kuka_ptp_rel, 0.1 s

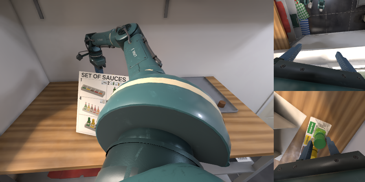R joints -59 114 30 46 -59 77 -82, 427 -670 1023, 1 -1 -100, 79 -61 1, 44. L joints 135 35 -114 86 126 -97 46, 459 189 1254, 0 0 -100, 0 100 0, 110. Torso joints 454. Base. Head -76 36. Camera 51 -85 1397, 20 -78 -59, -97 -25 0

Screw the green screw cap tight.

R: PTP_REL {A1 0.09, A2 0.03, A3 -0.15, A4 0.23, A5 -0.24, A6 -0.19, A7 -0.31}
R: GRIP(27.2)
